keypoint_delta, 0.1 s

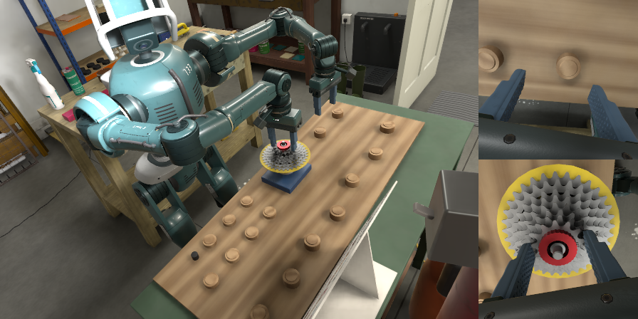R 28 630 778, 1 100 1, -87 0 50, 56. L 190 645 973, 1 100 0, -73 0 -68, 71. Base. Camera 774, -11 65 75, 99 17 0

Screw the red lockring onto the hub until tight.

R500500500492500506508500494 L500500500 B500500500
